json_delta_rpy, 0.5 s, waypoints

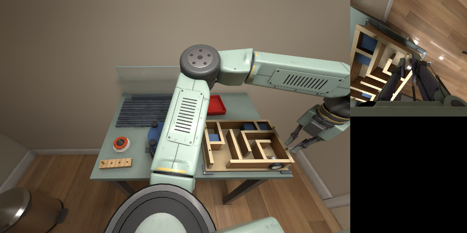R 371 -480 118, 0 0 -100, -96 -29 0, 15. Base. Head -14 49. Camera 232 -19 541, 64 -16 -75, -24 -97 0

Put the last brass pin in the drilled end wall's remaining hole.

{"arm": {"position": {"x": 31.8, "y": 181.7, "z": 51.7}, "rotation": {"roll": 0.1, "pitch": 0.1, "yaw": 0.0}}, "base": {"forward": -0.2, "left": 0.1, "turn_left": 0.0}, "head": {"pan": 0.1, "tilt": 0.0}}
